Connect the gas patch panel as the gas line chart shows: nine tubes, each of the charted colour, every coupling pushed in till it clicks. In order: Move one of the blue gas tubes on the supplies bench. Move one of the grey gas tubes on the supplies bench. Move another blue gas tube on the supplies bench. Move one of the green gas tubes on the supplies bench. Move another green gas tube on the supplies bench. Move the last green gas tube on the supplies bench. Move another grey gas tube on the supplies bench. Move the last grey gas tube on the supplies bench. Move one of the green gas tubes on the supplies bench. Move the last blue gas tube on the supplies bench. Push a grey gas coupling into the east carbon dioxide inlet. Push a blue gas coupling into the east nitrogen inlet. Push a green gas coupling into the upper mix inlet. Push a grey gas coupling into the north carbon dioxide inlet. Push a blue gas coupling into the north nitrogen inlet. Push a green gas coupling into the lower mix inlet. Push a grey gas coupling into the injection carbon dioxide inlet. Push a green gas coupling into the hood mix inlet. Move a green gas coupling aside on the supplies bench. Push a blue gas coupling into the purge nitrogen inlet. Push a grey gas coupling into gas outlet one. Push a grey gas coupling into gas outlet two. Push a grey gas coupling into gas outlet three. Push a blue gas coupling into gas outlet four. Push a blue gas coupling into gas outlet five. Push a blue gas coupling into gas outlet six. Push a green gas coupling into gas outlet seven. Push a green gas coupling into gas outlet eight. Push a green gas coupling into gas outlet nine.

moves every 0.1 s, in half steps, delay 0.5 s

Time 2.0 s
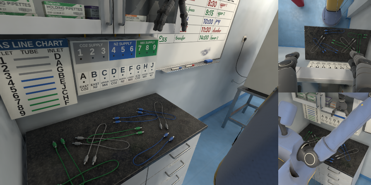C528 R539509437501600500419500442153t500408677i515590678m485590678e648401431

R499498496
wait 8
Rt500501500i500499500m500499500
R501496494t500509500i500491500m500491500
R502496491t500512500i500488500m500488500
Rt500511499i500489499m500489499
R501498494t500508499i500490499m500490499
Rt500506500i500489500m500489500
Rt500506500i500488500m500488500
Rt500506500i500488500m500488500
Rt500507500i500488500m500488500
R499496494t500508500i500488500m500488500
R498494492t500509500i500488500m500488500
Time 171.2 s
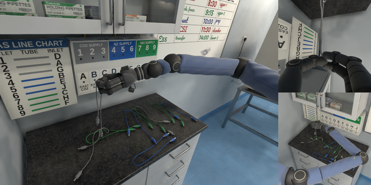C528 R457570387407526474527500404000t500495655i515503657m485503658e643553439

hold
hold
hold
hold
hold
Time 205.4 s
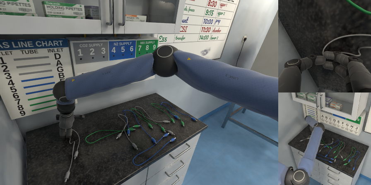C528 R403657408477592531516535408000t500489657i515509658m485509658e526538379

hold
hold
hold
R504482489
R510464480i500503501
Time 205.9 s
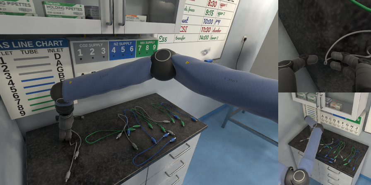C528 R403657408478592531516535408035t500470660i515527660m485527660e526538379

R521442465
R535428452i500499500
R550424437495492497500i500498500
R564428426488482492500t500504500i500495499m500496500
R584440434479464480500t500510500i500488500m500490500e553442540
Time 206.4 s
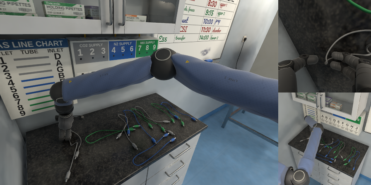C528 R404654406477592531516535408036t500471659i515530661m485527660e527535380

R600454449471450469500t500504498i500496498m500497499e553452538
R602468471471446467500t500500499i500498500m500498500e541466530
R594474489475452468500t500501500i500496500m500496500e528474517
R571480500483464475500i500496501e509482502
R549484502488476482500t500504500i500496500
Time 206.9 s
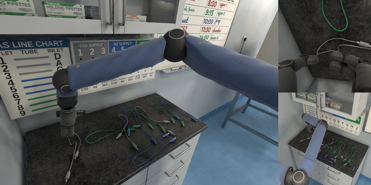C528 R419637391479595523530528409027t500475659i515525660m485524660e539518390

R527492501494486489500t500502499i500498499m500498499
R510496500t500508496i500493497m500493497
Rt500500499i500499500m500499500
Rt500505498i500495498m500496498
R502500498t500498503i500503502m500503502
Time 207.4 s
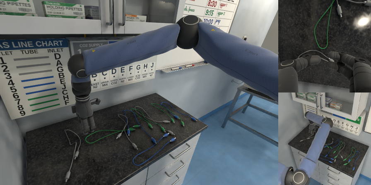C528 R440632388497600501565503424018t500478658i515519660m485518660e548509395

R509518502502500498500
R516540509
R523566514
R524580518500498500500m500501500
R522588516
